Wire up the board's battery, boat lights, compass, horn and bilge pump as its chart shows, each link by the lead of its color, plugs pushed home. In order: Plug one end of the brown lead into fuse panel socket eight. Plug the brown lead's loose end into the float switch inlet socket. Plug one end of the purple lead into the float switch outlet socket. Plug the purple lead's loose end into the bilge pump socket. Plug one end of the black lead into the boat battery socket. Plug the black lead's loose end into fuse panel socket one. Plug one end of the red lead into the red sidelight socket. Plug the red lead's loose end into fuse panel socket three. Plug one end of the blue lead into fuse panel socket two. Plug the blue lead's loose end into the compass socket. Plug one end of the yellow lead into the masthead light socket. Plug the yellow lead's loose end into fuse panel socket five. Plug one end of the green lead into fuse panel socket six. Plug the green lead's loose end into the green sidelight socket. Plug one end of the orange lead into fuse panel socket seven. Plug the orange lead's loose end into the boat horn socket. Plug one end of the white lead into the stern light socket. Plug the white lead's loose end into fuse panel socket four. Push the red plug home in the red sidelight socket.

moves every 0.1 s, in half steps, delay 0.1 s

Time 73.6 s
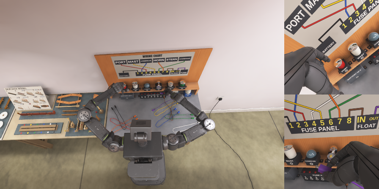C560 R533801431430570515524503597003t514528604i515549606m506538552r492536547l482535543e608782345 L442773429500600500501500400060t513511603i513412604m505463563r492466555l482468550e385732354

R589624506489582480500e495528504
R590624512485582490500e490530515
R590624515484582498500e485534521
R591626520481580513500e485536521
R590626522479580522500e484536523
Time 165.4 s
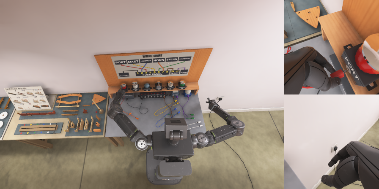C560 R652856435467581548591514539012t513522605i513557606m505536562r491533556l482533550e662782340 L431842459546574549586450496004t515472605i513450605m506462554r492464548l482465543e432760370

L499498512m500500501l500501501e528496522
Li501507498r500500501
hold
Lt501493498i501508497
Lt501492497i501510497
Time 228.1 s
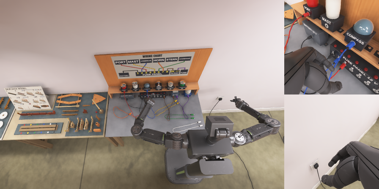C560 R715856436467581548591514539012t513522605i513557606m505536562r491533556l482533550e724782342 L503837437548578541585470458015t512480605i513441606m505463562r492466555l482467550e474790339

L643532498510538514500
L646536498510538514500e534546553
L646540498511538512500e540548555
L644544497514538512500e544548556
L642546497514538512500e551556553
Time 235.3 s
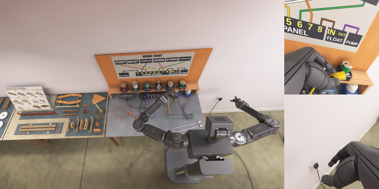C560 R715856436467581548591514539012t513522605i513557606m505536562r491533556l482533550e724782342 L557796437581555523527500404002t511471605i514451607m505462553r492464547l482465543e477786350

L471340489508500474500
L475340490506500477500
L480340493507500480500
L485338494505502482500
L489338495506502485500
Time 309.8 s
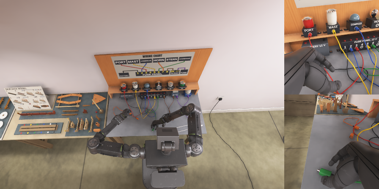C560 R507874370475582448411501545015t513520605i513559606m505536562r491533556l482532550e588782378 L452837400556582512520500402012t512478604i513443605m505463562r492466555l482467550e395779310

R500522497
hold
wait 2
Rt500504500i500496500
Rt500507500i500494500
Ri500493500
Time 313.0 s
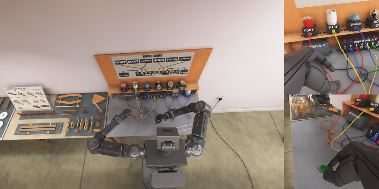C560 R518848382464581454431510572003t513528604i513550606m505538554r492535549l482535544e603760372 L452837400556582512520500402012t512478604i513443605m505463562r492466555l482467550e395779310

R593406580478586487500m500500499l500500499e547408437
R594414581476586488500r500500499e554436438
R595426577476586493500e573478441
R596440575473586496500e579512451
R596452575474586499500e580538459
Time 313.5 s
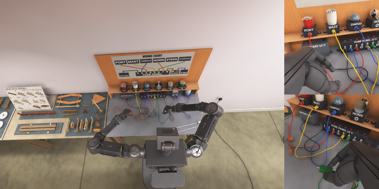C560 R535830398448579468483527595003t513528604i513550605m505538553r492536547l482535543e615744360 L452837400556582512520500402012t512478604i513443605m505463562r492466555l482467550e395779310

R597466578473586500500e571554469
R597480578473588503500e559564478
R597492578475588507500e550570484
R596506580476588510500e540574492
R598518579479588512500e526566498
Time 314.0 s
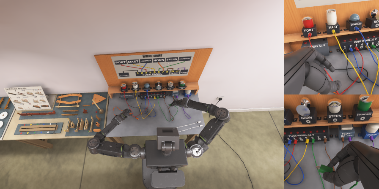C560 R553823414434574489535544583003t513528604i513550605m505538553r492536547l482535543e628753353 L452837400556582512520500402012t512478604i513443605m505463562r492466555l482467550e395779310

R598530579480588515500
R597540578481588516500
R592550577485588518500
R591558576486588520500
R591566579489588522500
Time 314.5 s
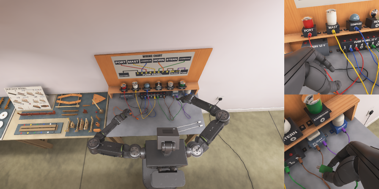C560 R572828430429567520568559544003t513528604i513550605m505538553r492536547l482535543e632764354 L452837400556582512520500402012t512478604i513443605m505463562r492466555l482467550e395779310

R587568581492586521500e470534535
R570558588496570517500
R548540595497550510500
R526524587498528506500
R511510571500514503500
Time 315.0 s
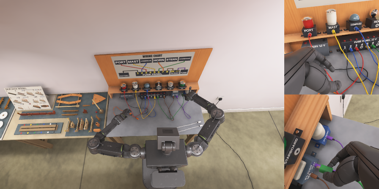C560 R587840448439561551572570503003t513528604i513550605m505538553r492536547l482535543e626770360 L453837400556582512520500402012t512478604i513443605m505463562r492466555l482467550e395779310

R502504546
hold
R500500507
Rt501508498i501492498
Rt502505499i501495499r500500501
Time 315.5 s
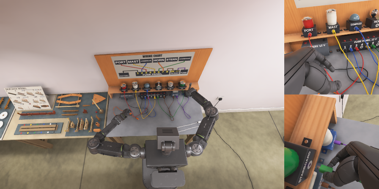C560 R588841458441560554571571498003t513528604i513550605m505538553r492536547l482535543e620774366 L452837400556582512520500402012t512478604i513443605m505463562r492466555l482467550e395779310

Rm500500501l501500501
Rt501506498i501494498m500500502r500500502l501499502
hold
hold
R499498509500496500500
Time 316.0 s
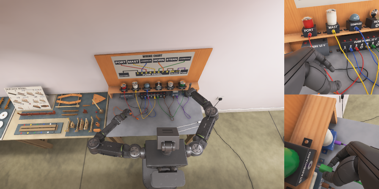C560 R588841458441560554571571499004t514528604i513551606m505538555r492536549l482534544e619774366 L452837400556582512520500402012t512478604i513443605m505463562r492466555l482467550e395779310

R497500518500494500500
R498500520500494500500t499505499i501493498m500499501r500499501
R497500518
R500498514500498500500
R499498512
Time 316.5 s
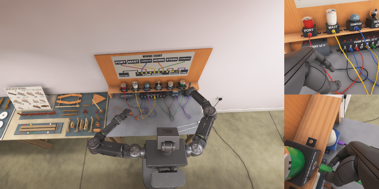C560 R588841461440560553571571500003t514528604i513551606m505537556r492535550l482534545e617776368 L452837400556582512520500402012t512478604i513443605m505463562r492466555l482467550e395779310

hold
hold
Rt501506498
Rt502507498i501491498r499501499
Rt502508498i501490497m500501499
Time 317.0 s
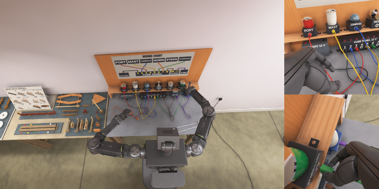C560 R588841462440560552571571500003t512528604i513551606m505537556r492535550l482534545e615777369 L452837400556582512520500402012t512478604i513443605m505463562r492466555l482467550e395779310

Rt502509497i502489496m500501498r500501498l500501499
Rt503513495i503485494
R496494502t504522490i505477489
R495490504t504529486i506471484
R493488507m500500499r500500499l500500499
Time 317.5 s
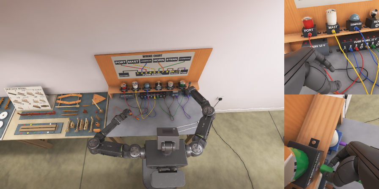C560 R588841462440560552571571500002t513529604i513550605m505538554r492536548l482535544e615777369 L452837400556582512520500402012t512478604i513443605m505463562r492466555l482467550e395779310

R490488510i506470484
R492490511
R494494513
R498498513
R501502516
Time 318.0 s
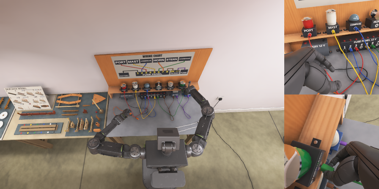C560 R587840463440561552571571500001t514531604i513551606m505538553r492536547l482535543e613777370 L453837399556582512520501402012t512478604i513443605m505463562r492466555l482467550e395779311

R501500516
R498498513
R494496513t506525487
hold
R494492505
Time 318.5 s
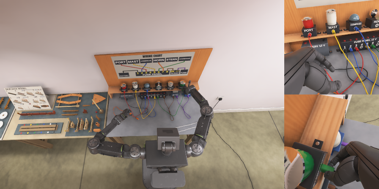C560 R588841465440561552571571500001t512531603i513551606m505538553r492536547l482535543e612778370 L453837400556582512520500402012t512478604i513443605m505463562r492466555l482467550e395779311

hold
hold
R499498502t503513495i503483493 L503510500500514500500t500502500i500499500
R504500498t500499500i500499500 L506520499500528500500
R507502497i500501500 L507534500499546502500i500499500
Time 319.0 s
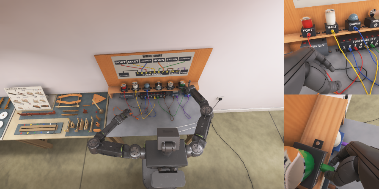C560 R588841465440560552571571500001t512532603i513553606m505538553r492536547l482535543e612778370 L453838399556582510517500401013t512479604i513442605m505463562r492466555l482467550e395779311

R508502496t500498500i500501500 L510544500499558502500
R515494489t501499500i500501500 L513562502500570500500
R523482477t501498500i500502500 L518576503501580498500
R530470455502496494500t501495500i500504499m500500502r500500501l500500502e550464467 L520586502502580497500
R530464430505488486500t501494500i500503499m500499506r500497503l500499503e568452452 L523588502503572495500
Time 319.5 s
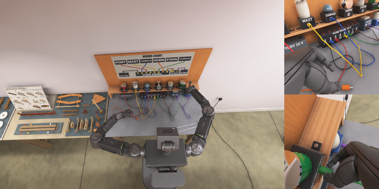C560 R590840463440560552571570501007t512527604i513555606m505538553r492536547l482535543e615777369 L454850399554583484474498403015t512480604i513442606m505463562r492466555l482467550e397780321

R513468412508474471500t501495501m500500504r500498505l500498505e567442447 L520580499505554496500
R494478401513462458500t500498501m500500502r500499503e562458446 L514568498504536498500
R481486406516456450500i500499500m500500502r500500502l500500502e552480454 L508546496
R475492414516456450500i500499500r500500502l501500501e541498463
R477494432514464459500l501500501e530502472
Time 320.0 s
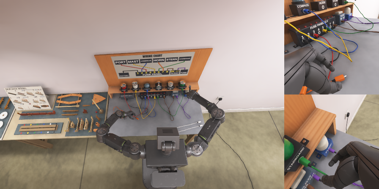C560 R591835447446570546583552520013t512522605i513557605m506537558r492534552l482533548e627768359 L457864399549582469446500416015t512480604i513442606m505463562r492466555l482467550e403790333

R483496448510472468500m500500502r500500502e518502481
R489496468507482480500r500500502l500500502
R494498481m500500502
Rm500500502l500500501
hold
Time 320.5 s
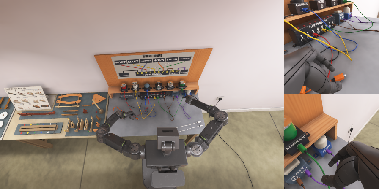C560 R588835439452577542587534536012t512522605i513557605m506537561r492533555l482533550e632769355 L457865399548582469446500416015t512480604i513442606m505463562r492466555l482467550e403791334

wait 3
R500498497
hold
hold
R500498497 L506506502
L514514505
L523528509500502500500e518530520
L529540511e522542521
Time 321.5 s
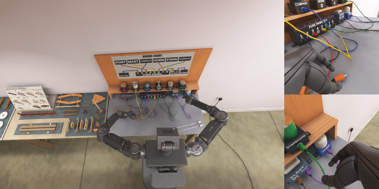C560 R588835438452577542587534536012t512522605i513557605m506537562r492533555l482533550e632769354 L458866399548582469446500416015t512480604i513442606m505463562r492466555l482467550e403791334

L529550511e527552521
L521554508
L512548504
L506536499
L502522497
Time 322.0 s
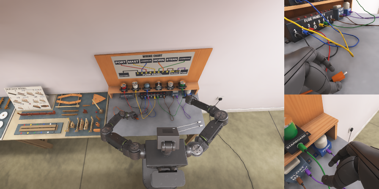C560 R588835438452577542587534536012t512522605i513557605m506537562r492533555l482533550e632768355 L462875401548582468445500417015t512480604i513442606m505463562r492466555l482467550e408799338

hold
L502504497
hold
hold
Lt501495500i500505500
hold
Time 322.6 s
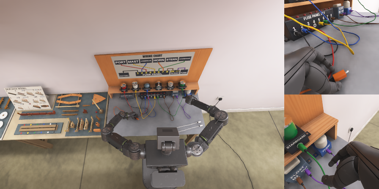C560 R588835438452577542587534536012t512522605i513557605m506537562r492533555l482533550e632768355 L462877402548582469445500416015t512480604i513442605m505463562r492466555l482467550e408801338

Lt500495500i500505500
Lt499496500i500506500
Lt499496500i500506500
Lt499495500i500506500
Lt499499500i500505500
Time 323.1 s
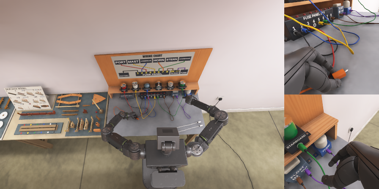C560 R588835438452577542587534536012t512522605i513557605m506537562r492533555l482533550e632768355 L463877401548582469445500416006t513475605i513450606m505463562r492466555l482467550e408801338

Lt499493498i501507498
Lt500488497i502512496m500501498r500500498l500500498
Lt501484495i503515494m500500497
Lr500500497l501500498
Lm500500497l501500498
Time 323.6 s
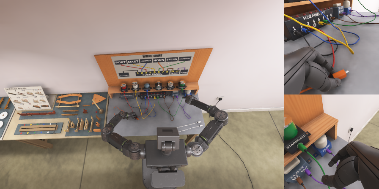C560 R588835438452577542587534536012t512522605i513557605m506537562r492533555l482533550e632768355 L462877401548582469445500416003t514474605i514452606m505463560r492466554l482467548e409801338

Lr500500498
Lm500500497r500500498l500500498
hold
Lm500500498r500500498l500500498
Lm500500498r500500498
L498486499t501479492i502520491m500500498r500500498l500499498
L494462501500498497500t502475491i503523489
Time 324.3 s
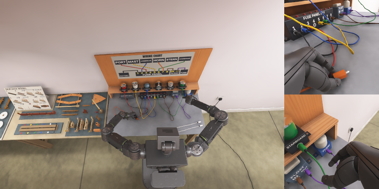C560 R588835438452577542587534536012t512522605i513557605m506537562r492533555l482533550e632768355 L463877401548582468445500416003t514473605i515452606m505463555r492466550l482467545e409801338

L490428507495492489500t502478492i503521490m500499498r499499499
L489396512491482479500t501485495i501515494l500499499
L490370515486474468500t501487496i502512495r500499499
L490352517483466458500t502486496i503514495r500499499e471474455
L492342519482462453500t502484495i503516494e471476450
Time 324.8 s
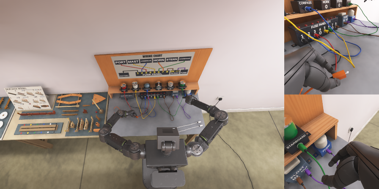C560 R588835438452577542587534536012t512522605i513557605m506537562r492533555l482533550e632768355 L461864403557576469452501412004t512473605i513452606m505462553r491465548l482466543e405796335

L493336520481462450500t503481494i503518493r500499499e474480450
L492334521482464453500t503479493i502520491e478476458
L494332523486468458500t504477491i504522489
L494332525490474461500t504476490i505525488
L496332527494476467500i505524488
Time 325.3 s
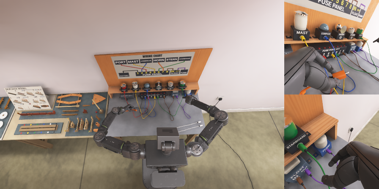C560 R588835438452577542587534536012t512522605i513557605m506537562r492533555l482533550e632768355 L460832408583552479475501403003t512473605i513452606m505462552r492464547l482465543e399791325

L495332528496478468500
L496334529498478469500l500499500
L495334528498480469500
L498334528498480472500
L497334525498480472500e499464509
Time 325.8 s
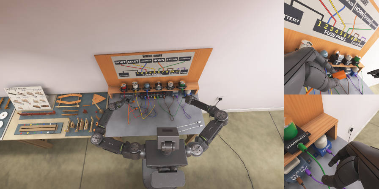C560 R588835438452577542587534536012t512522605i513557605m506537562r492533555l482533550e632768355 L460799414594532492491501400003t512472605i513452606m505462552r492464547l482465543e398785322

L498332523498480474500
L498330516500482476500
L499330512502482480500
L500330507503484482500
L501328506503484482500
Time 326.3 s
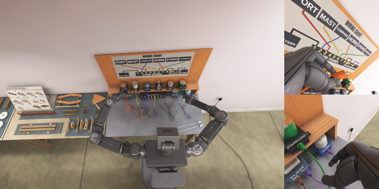C560 R588835438452577542587534536012t512522605i513557605m506537562r492533555l482533550e632768355 L459765420599516503503500400003t512472605i513452606m505462552r492464547l482465543e398778324

L500328503502484484500
L500328503503484485500e517444532
L502330501503484485500e520438531
L502330501503484485500e527432538
L502328501504484483500e531428539
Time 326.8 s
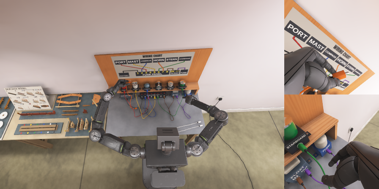C560 R588835438452577542587534536012t512522605i513557605m506537562r492533555l482533550e632768355 L459732421599506514514501401003t512472605i513452606m505462552r492464547l482464543e400768330

L500328503504484483500e538424539
L502336501503486485500e542422537
L502350501502486487500e545424534
L502374501501488488500e544432528
L502400501503490490500
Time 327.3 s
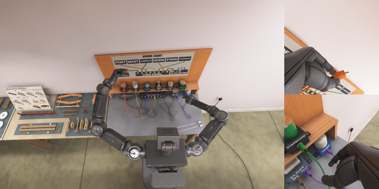C560 R588835438452577542587534536012t512522605i513557605m506537562r492533555l482533550e632768355 L459699423597496523523500403003t512472605i513452606m505462552r492464547l482464543e408754337

L503432500
L501460498
Lt503479492i504521491
Lt502486495i502515494
Lt502488496i502513495
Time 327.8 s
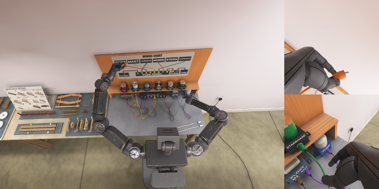C560 R588835438452577542587534536012t512522605i513557605m506537562r492533555l482533550e632768355 L459685423596492527527500404003t512472605i513452606m505462552r492464547l482464543e413746340

hold
hold
Li502512496
hold
hold
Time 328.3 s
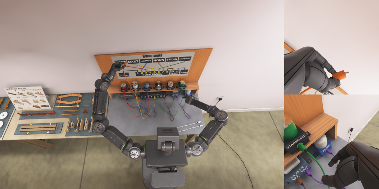C560 R588835438452577542587534536012t512522605i513557605m506537562r492533555l482533550e632768355 L459685423596491527527500404004t511473605i513452606m505462552r492464547l482464543e413746340

hold
hold
hold
hold
hold
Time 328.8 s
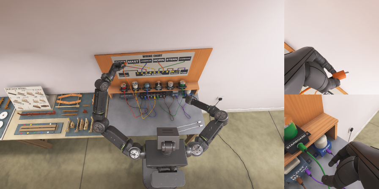C560 R588835438452577542587534536012t512522605i513557605m506537562r492533555l482533550e632768355 L459685423596491527527500404004t511473605i513452606m505462552r492464547l482464543e413746340

hold
hold
hold
hold
hold
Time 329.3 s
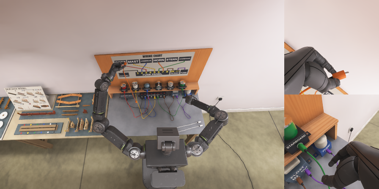C560 R588835438452577542587534536012t512522605i513557605m506537562r492533555l482533550e632768355 L459685423596491527527500404004t511473605i513452606m505462552r492464547l482464543e413746340

hold
hold
hold
hold
hold
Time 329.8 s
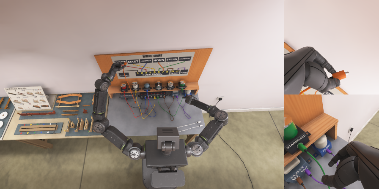C560 R588835438452577542587534536012t512522605i513557605m506537562r492533555l482533550e632768355 L459685423596491527527500404004t511473605i513452606m505462552r492464547l482464543e413746340

hold
hold
hold
hold
hold
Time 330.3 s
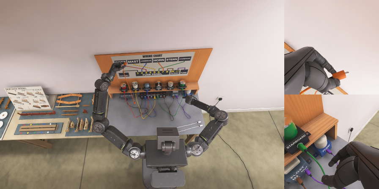C560 R588835438452577542587534536012t512522605i513557605m506537562r492533555l482533550e632768355 L459685423596491527527500404004t511473605i513452606m505462552r492464547l482464543e413746340

hold
hold
hold
hold
hold
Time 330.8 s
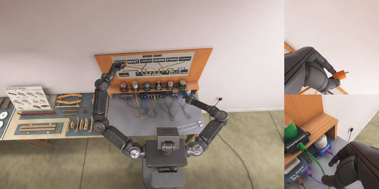C560 R588835438452577542587534536012t512522605i513557605m506537562r492533555l482533550e632768355 L459685423596491527527500404004t511473605i513452606m505462552r492464547l482464543e413746340

hold
hold
hold
hold
hold
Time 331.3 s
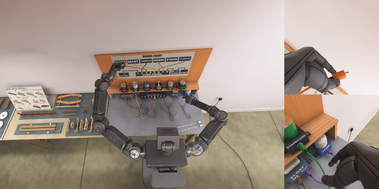C560 R588835438452577542587534536012t512522605i513557605m506537562r492533555l482533550e632768355 L459685423596491527527500404004t511473605i513452606m505462552r492464547l482464543e413746340

hold
hold
hold
hold
hold
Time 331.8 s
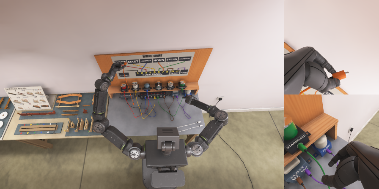C560 R588835438452577542587534536012t512522605i513557605m506537562r492533555l482533550e632768355 L459685423596491527527500404004t511473605i513452606m505462552r492464547l482464543e413746340

Li502514495
hold
hold
hold
hold
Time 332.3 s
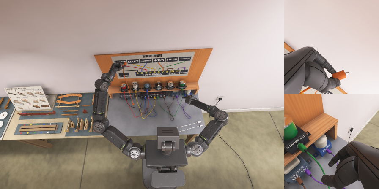C560 R588835438452577542587534536012t512522605i513557605m506537562r492533555l482533550e632768355 L459685423596491527527500404004t511473605i513452606m505462552r492464547l482464543e413746340

hold
hold
hold
hold
hold
